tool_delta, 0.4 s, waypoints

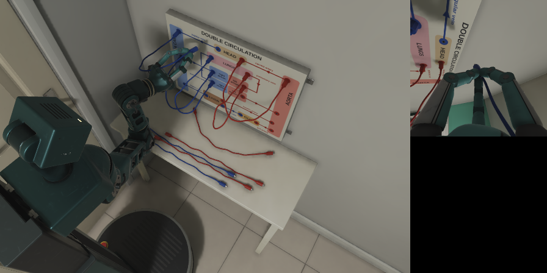R -72 765 745, 76 -40 51, -22 -90 -37, 4, tips 0 -8 152, 9 5 153, -11 6 153. Base. Camera 1262, -2 87 50, 100 2 0

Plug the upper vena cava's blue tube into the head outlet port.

R487503536496533466496t500504498i492496495m507496496 B500500500
